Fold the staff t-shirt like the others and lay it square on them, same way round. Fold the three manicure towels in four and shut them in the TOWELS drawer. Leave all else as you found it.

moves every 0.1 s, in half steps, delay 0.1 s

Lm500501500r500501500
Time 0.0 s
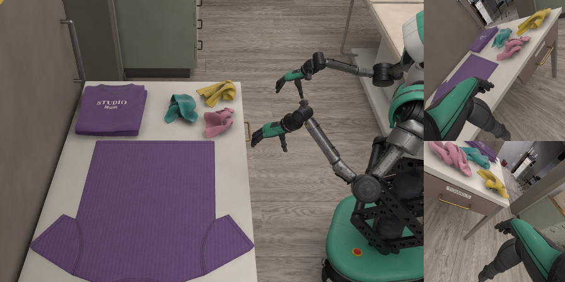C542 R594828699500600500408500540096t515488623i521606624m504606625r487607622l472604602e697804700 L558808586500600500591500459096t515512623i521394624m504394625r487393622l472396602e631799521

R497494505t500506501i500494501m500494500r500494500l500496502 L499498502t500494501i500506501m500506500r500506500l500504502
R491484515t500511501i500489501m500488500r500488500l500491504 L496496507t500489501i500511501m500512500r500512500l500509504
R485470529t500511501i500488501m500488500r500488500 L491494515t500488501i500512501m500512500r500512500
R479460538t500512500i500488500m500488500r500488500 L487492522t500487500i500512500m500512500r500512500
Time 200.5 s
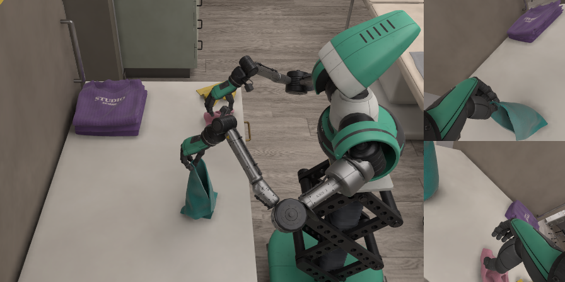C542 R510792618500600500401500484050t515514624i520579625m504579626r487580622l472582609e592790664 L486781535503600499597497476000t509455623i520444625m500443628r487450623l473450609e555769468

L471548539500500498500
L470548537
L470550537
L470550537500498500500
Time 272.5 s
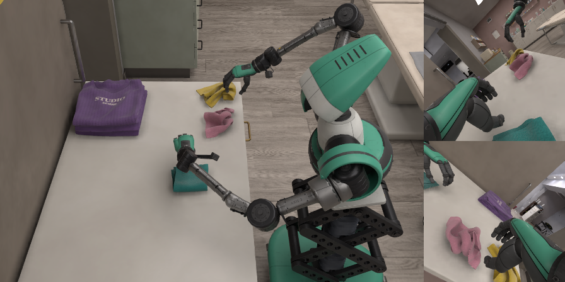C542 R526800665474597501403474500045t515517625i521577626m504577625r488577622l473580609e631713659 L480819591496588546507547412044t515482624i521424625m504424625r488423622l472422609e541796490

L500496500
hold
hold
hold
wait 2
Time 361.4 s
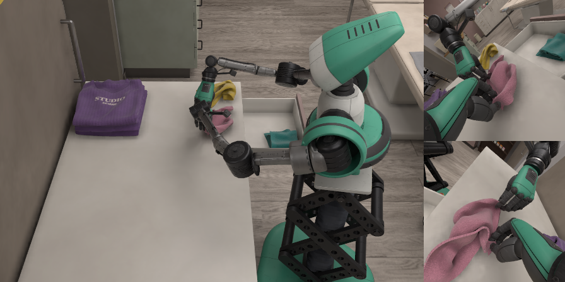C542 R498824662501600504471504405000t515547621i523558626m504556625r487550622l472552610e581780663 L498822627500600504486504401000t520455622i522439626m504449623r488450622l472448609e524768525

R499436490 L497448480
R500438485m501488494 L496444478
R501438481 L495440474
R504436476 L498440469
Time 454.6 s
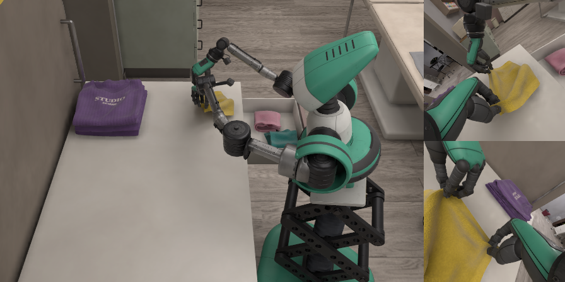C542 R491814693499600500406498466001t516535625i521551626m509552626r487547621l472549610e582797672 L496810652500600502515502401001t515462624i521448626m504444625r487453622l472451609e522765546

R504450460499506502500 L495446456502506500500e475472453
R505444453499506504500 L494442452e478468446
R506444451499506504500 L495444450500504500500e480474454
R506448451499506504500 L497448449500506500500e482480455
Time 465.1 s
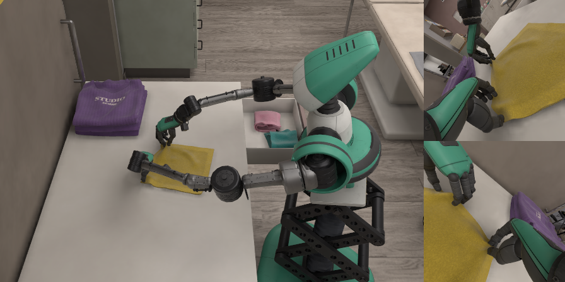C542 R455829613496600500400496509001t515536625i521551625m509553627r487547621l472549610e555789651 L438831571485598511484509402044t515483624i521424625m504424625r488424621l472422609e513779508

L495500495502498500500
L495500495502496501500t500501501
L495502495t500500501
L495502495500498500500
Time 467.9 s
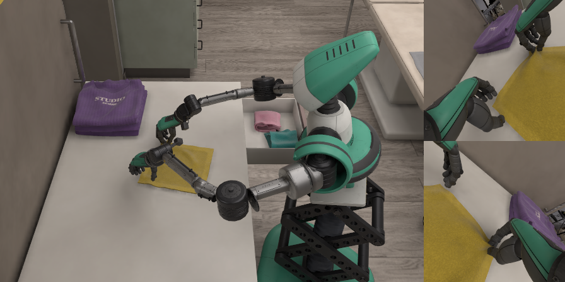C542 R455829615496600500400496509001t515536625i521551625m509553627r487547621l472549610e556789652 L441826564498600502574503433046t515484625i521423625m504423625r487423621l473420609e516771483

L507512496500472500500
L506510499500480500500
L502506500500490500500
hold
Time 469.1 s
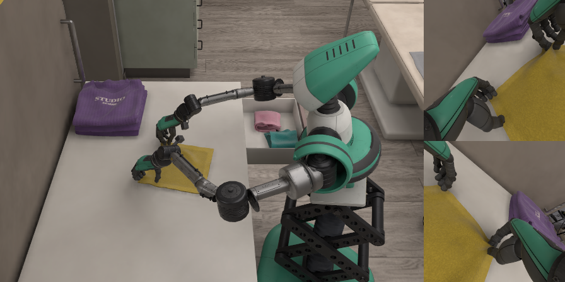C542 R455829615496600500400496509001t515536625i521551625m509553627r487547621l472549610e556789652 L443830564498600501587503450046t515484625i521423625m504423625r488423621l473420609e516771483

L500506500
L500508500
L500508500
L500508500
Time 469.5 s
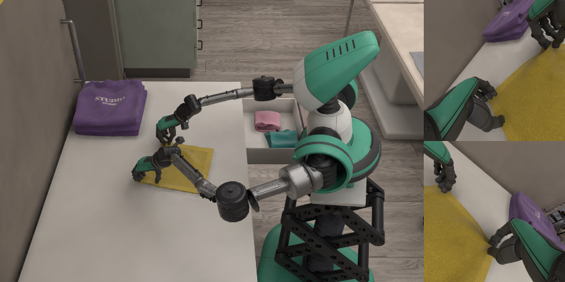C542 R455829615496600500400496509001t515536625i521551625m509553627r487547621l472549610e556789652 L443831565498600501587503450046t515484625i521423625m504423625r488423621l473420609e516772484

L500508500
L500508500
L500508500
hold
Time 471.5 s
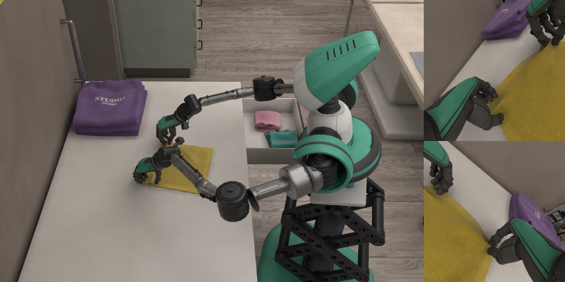C542 R455829615496600500400496509001t515536625i521551625m509553627r487547621l472549610e556789652 L444832564500600500587500450034t515479625i521430625m504431625r488430621l473427609e516773484

L505510497t500495500i500505500m500505500r500504500l500505500
L505510497t500494500i500505500m500505500r500504500l500505500
L505508497t500494500i500505500m500505500r500504500l500505500
Lt500494500i500505500m500505500r500504500l500506500
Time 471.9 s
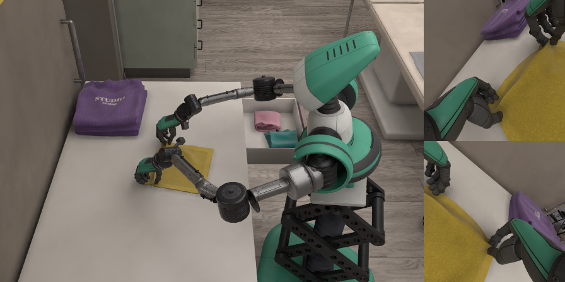C542 R455829615496600500400496509001t515536625i521551625m509553627r487547621l472549610e556789652 L445832564500600500587500450024t515475625i521435625m504436625r488435621l472433609e516773483

L503510497t500493499i500505500m500505500r500504500l500506500
L505510495t500493499i500505500m500505500r500504500l500506500
L505508495t500493500i500505500m500505500r500504500l500506500
L505508497i500505500m500505500r500504500l500506500
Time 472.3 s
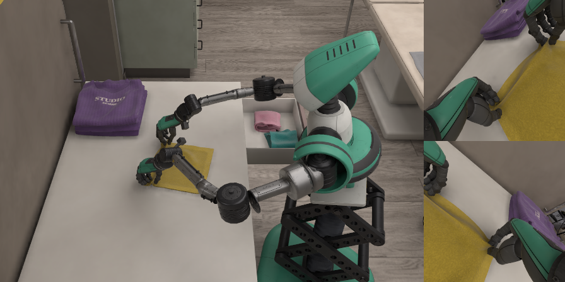C542 R455829615496600500400496509001t515536625i521551625m509553627r487547621l472549610e556789652 L445832563500600500587500450012t515468624i521441626m504442625r488440621l472441609e516773483

L505510497t500495500i500506500m500505500r500504500l500506500
L505510497t500493500i500506500m500506500r500504500l500506500
L505510497t500493499i500507499m500506499r500504500l501505500
L505510497t500492499i500508498m500507499r500504500
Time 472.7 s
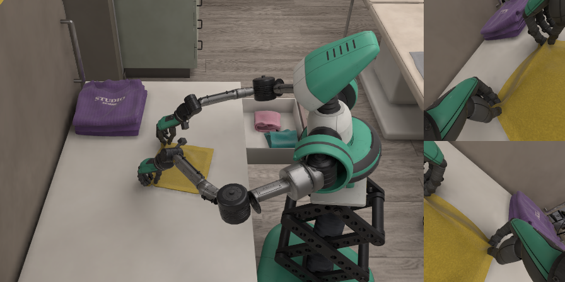C542 R455829615496600500400496509001t515536625i521551625m509553627r487547621l472549610e556789652 L446832563499600500587501450004t515465626i521446626m504446626r488445621l472449610e517773482

Lt501488497m500504498r500506500
Lt502472489i498515494m500508496r500507500
Lt505458478i497523489m501512493
Lt506455474i497526487m501513493
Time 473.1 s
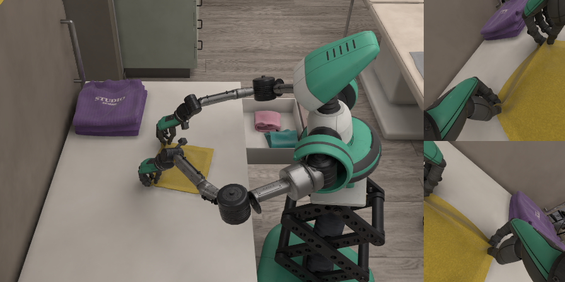C542 R455829615496600500400496509001t515536625i521551625m509553627r487547621l472549610e556789652 L446832563500600500587501450000t515463625i521447626m504448626r487452622l473451610e517773481

hold
hold
Lt506457475
Lm504512494
R500496500 L501504496i497527487
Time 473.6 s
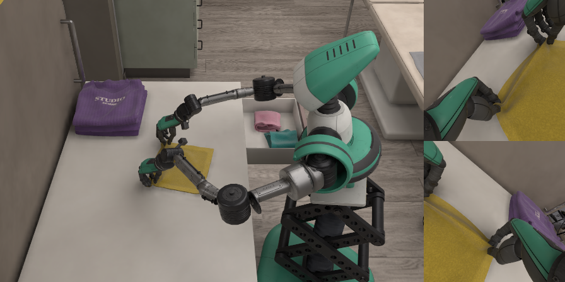C542 R455829615496600500400496509001t515536625i521551625m509553627r487547621l472549610e556789652 L446832563500600500587501450000t515460625i522447626m502449625r488453621l473451610e517773481

R502490501500500502500 L503494497500498502500
R506480500501498504500 L504482499503496505500t506457475
R510470499500498508500 L504468499504496507500m500513493
R516462498501498510500 L508458498504498509500
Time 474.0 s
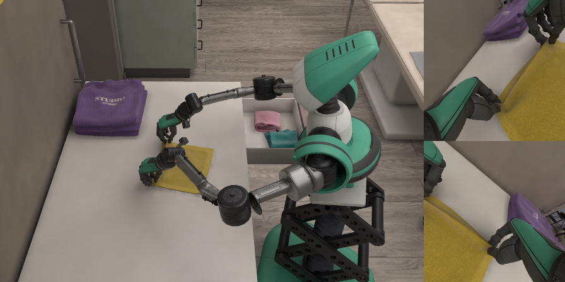C542 R456826615494600501401494508001t515536625i521551625m509553627r487547621l472549610e557789653 L447830563497600502588503452000t515460625i521447626m505449626r488453621l473451610e517772480

R521462495501498512500 L515460496507498513500
R527464493501500512500 L521466495508500515500
R531468492501500512500e522498529 L525470492507500513500t507456475
R535474491502500514500e524498529 L527474491507500513500
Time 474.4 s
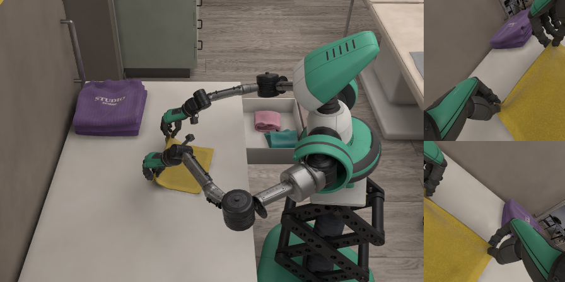C542 R460818614485599501401485508001t515536625i521551625m509553627r487547621l472549610e560789658 L450822562488599507587514453000t514460625i521447626m502450626r488453621l473451610e520771474

R537482491500500515500 L529482491508500515500
R539488490500500515500 L532490490508500515500i497528486
R541494490500500516500 L534496489508500515500
R543498489502500516500 L534500489506500515500
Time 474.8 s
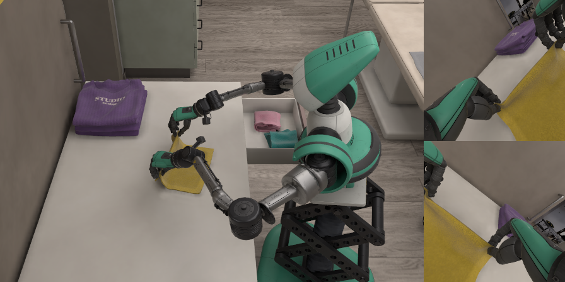C542 R468815612474597502404474508001t515536625i521551626m509553627r487547621l472549610e566790664 L456818560477597512585526455000t514460625i522446627m502449626r488453621l473451610e524771467

R546500488502500516500 L537500491506500515500
R546500488500500516500 L539500490508500515500
R545500489500500516500 L538500488508500515500
R542502487502500516500e531510517 L534504489508500515500
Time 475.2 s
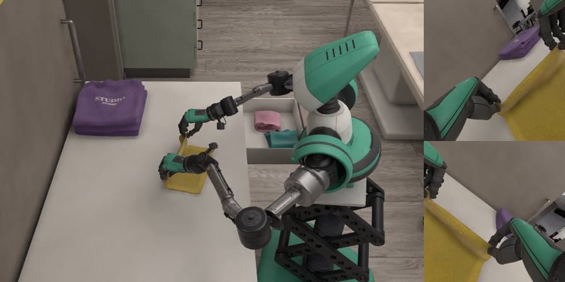C542 R477814609462592503408462507001t515536625i521551626m509554627r487547621l472549610e574793668 L463818558467593518582538457000t514460625i522446627m502449626r488453621l473451610e530773460

R540508488502500514500e529510515 L533508492507502513500
R539516490502500514500 L533514492507502513500
R539522490502500514500 L530520490505500513500e520506482
R534522489501498512500 L527520491505500511500
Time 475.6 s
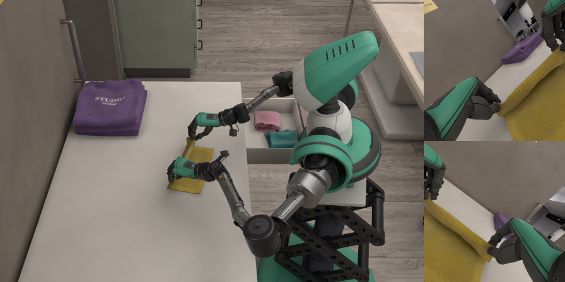C542 R485816607452588504413452507001t515537624i521551626m509554627r487547621l472549610e580796671 L470820556458588523577548459000t514460625i522446627m502449626r488453621l473451610e536776455

R527520493501500510500 L521516495504500509500
R515514496500500506500 L514512497503500505500
R506506499 L506506499
hold
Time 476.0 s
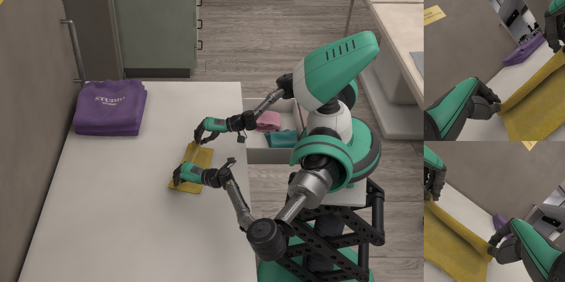C542 R490820606446584504416446507001t515537624i521551626m509554627r487547621l472549610e585800672 L474822555453584526574554460000t514459625i522446627m502449626r488453621l473451610e539777452

hold
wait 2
R500506502500500502500 L504504499
R500514502 L508508498
R500518502 L510512499
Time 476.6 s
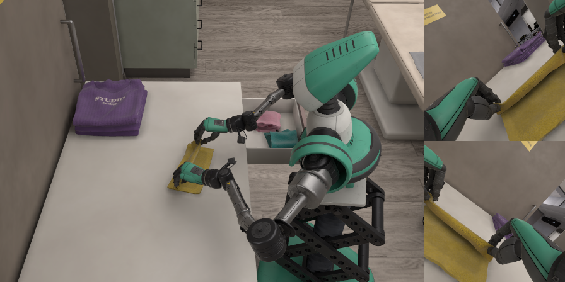C542 R490821606446584504416446507001t515537624i521551626m509554627r487547621l472549610e586800672 L474823555453584526574554460000t514459625i522446627m502449626r488453621l473451610e539777452

R500514502 L510510499500500502500
R500516502 L512510499
R500516502 L510510498
L506506499
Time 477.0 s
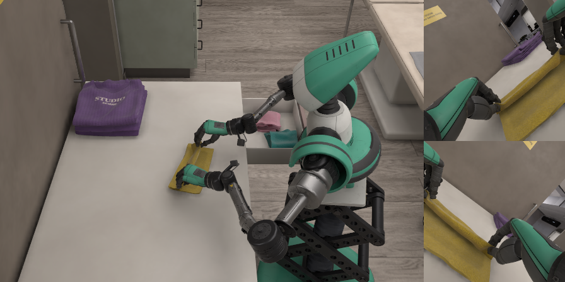C542 R490825606446584504416446507001t515537624i521551626m509554627r487547621l472549610e587801671 L477825555452584526574554460000t514459625i522446627m502449626r488453621l473451610e540778452

R500502500
hold
hold
R498496499501500496500t505537480i498480490m496487492r500503501l500502500 L499496502497500497500t506462479i497524489m502510494r500497501l499498500
R494492500500500492500t502517492i499499498m495499496r500509501l498509501 L497492503496500493500t503484492i499507496m501496498r500491501l497489501
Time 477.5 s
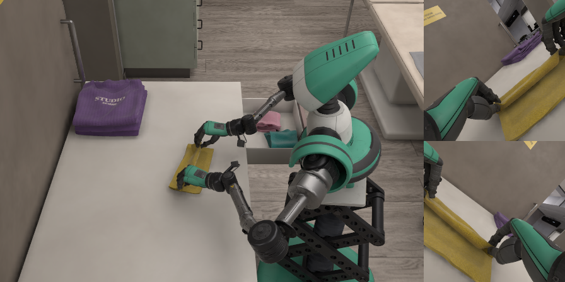C542 R490825606446584504416446507001t515537624i521551626m509554627r487547621l472549610e587801671 L477826555453584526574554460000t514459625i522446627m502449626r488453621l473451610e540778452

R490488501498500486500t500492499i500516500m496513498r499519501l499521501 L493486506493500487500t501511499i499487499m501484500r499474502l498476501
R490488501497500482500t501482500i500521500m498516499r500527501l500523500 L491486506492502484500t501521500i499481499m502479501r499475500l500479500
R490486501499500480500t501478501i500521499m498517499r501519500l501514499 L491488506491502482500t501525500i499479498m502480500r500482499
R490490501499500480500t500486501i500511499m499511500r501509499l502507499e473478499 L491492506491500482500t500516500i500488499m501489499l502493499
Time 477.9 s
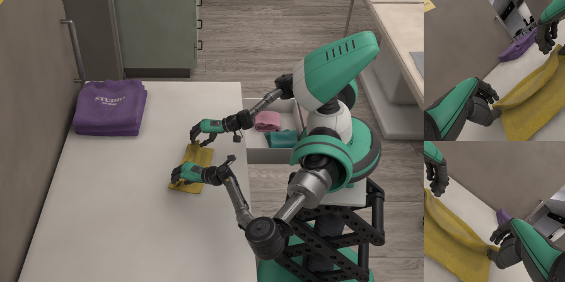C542 R488823606456590503411456507026t515527624i521569626m505567625r487570623l471571610e584799671 L476824556461590521579544457026t515472624i521432626m503432626r487429623l471429610e538776453

R490494501499500480500t500496500i500503500m499505500r501502499l501504499 L491494506489500482500t500505500i500497500m500497499r501498499
R490498502499500480500 L491496504489500482500t500499500
R490498502498500478500t500501500 L493498504491500482500
R490498502498500478500i500499500l500501500 L493498504491500482500
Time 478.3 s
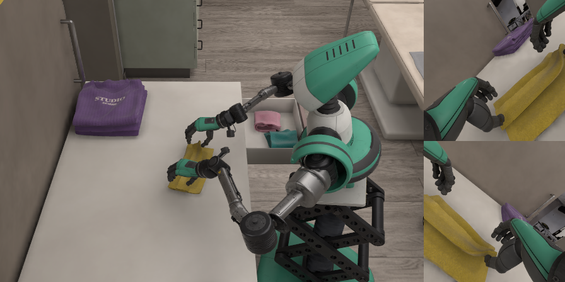C542 R487823607470595503405470507041t515519624i521575625m504575625r488575622l472576609e578796670 L474823557474596514584530454041t515481624i521425625m504425625r488425621l473424610e534774456

R492502500497500480500 L493500504491500482500
R492502502497500480500 L491500504491500482500
R492504502499500480500 L493504504489500482500
R490506502499500480500 L493506504490500484500
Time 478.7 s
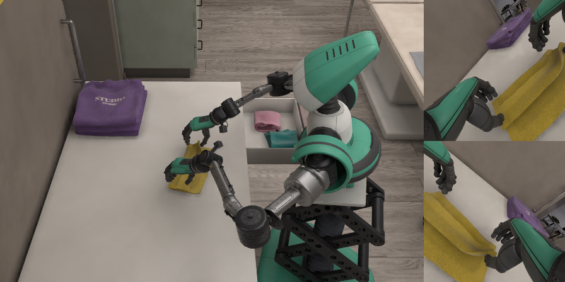C542 R485823607485599501401485508041t515519624i521574625m504575625r488575622l472577609e573794667 L473824557487599507587515452040t515481624i521426625m504425625r488425621l473424610e530773460

R494506501500500484500 L495506503492500485500
R496504501499500490500 L495504503495500489500e487490514
hold
R500500502500500498500 L500500500
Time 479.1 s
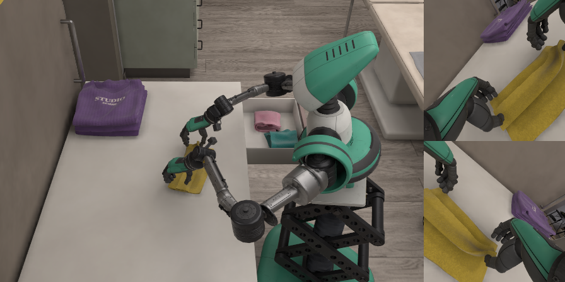C542 R484824607496600500400496508041t515519624i521574625m504575625r488575622l472577609e569793665 L472825558497600502588504452040t515481624i521426625m504425625r488425621l473424610e526771464

hold
R500500500
hold
R500504500500500494500 L500504500497500495500
R500506500499500488500 L500508500493500489500
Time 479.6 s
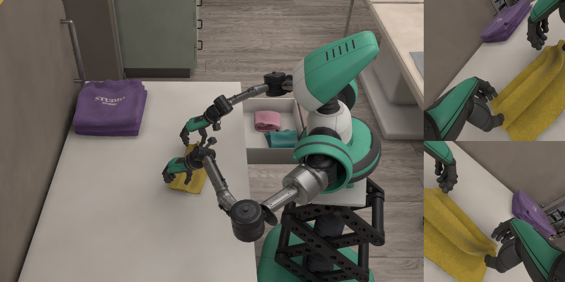C542 R484824607496600500400496508041t515519624i521574625m504575625r488575622l472577609e569793665 L472825558497600502588504452040t515481624i521426625m504425625r488425621l473424610e526771465

R500508498499500482500 L502510501492500484500
R501510498498500478500 L505512503491500480500
R503508497499500480500 L508508500489498482500
R508504498499500482500 L512502499492500485500
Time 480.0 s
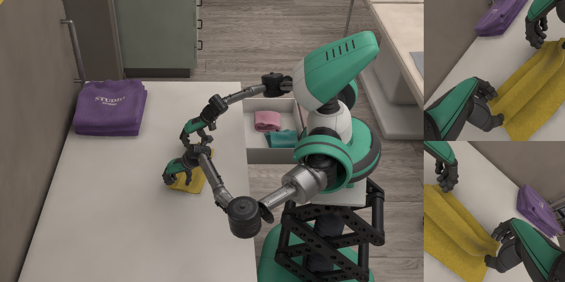C542 R485826607509600499401509507041t515519624i521574625m504575625r488575622l472577609e566792662 L473828557508600496587491452040t515481624i521426625m504425625r488425621l473424610e523771468

R517500496498500486500 L520498497493500489500
R523498494499500490500e499492502 L526498495496500491500
R529498493500500492500 L531498492496500491500
R530498490500500492500 L533498492496500493500
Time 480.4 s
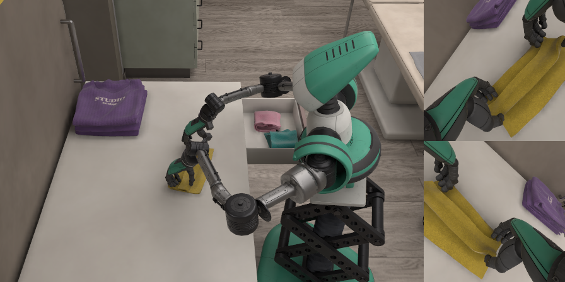C542 R488827606520598499402520507041t515519624i521574625m504575625r488575622l472577609e564791661 L477828557517598491586481453040t515481624i521426625m504425625r488425621l473424610e522770470

R532500490500500492500 L533498492496500493500
R531498492498500492500 L531498492496500493500
R531498492499500494500 L530498490497500495500
R531498492499500496500 L531498492497500497500
